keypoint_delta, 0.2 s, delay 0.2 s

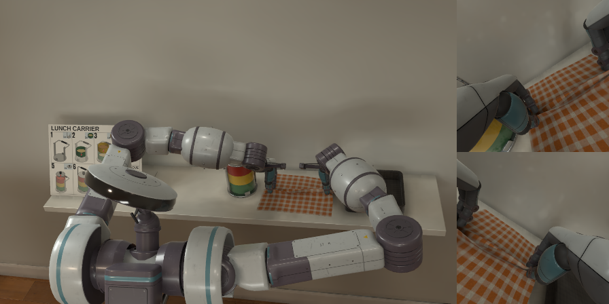R 234 1229 1483, 0 100 0, 23 0 97, 0, tips 21 44 154, 30 61 154, 6 58 154. L 20 1237 1530, 0 100 -2, -22 -2 -97, 7, tips 21 -44 153, 30 -71 154, 6 -72 155. Base. Camera 1270, -7 57 82, 99 12 0

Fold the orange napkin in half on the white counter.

R500500500t501516495i499492497m500498499 L502500508494499477503501518t500510500i500489500m500489500 B500500500
